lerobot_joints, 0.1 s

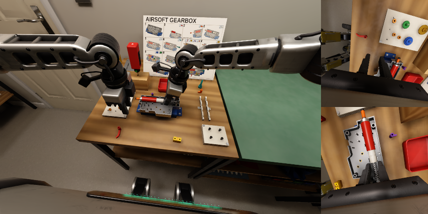R joints 93 17 -107 88 -81 60 -22, 453 16 57, 0 26 -97, 100 0 0, 21. L joints 92 48 -96 123 -91 86 -17, 360 160 102, 0 0 -100, 100 -1 0, 26. Torso joints 372. Base. Head 6 52. Camera 115 8 438, 61 6 -79, 11 -99 0
{"right_j1.pos": 93.1, "right_j2.pos": 17.2, "right_j3.pos": -106.8, "right_j4.pos": 88.3, "right_j5.pos": -80.8, "right_j6.pos": 60.3, "right_j7.pos": -21.8, "right_grip.pos": 19, "left_j1.pos": 92.1, "left_j2.pos": 48.4, "left_j3.pos": -95.6, "left_j4.pos": 122.5, "left_j5.pos": -90.9, "left_j6.pos": 85.7, "left_j7.pos": -16.7, "left_grip.pos": 24, "t1.pos": 372.2, "forward.pos": 0.0, "left.pos": 0.0, "turn_left.pos": 0.0, "pan.pos": 6.0, "tilt.pos": 52.0}

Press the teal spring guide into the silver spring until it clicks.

{"right_j1.pos": 93.1, "right_j2.pos": 17.2, "right_j3.pos": -106.8, "right_j4.pos": 88.3, "right_j5.pos": -80.8, "right_j6.pos": 60.3, "right_j7.pos": -21.8, "right_grip.pos": 25, "left_j1.pos": 92.1, "left_j2.pos": 48.4, "left_j3.pos": -95.6, "left_j4.pos": 122.5, "left_j5.pos": -90.9, "left_j6.pos": 85.7, "left_j7.pos": -16.7, "left_grip.pos": 24, "t1.pos": 372.2, "forward.pos": -0.1, "left.pos": 0.0, "turn_left.pos": 0.0, "pan.pos": 6.0, "tilt.pos": 52.0}
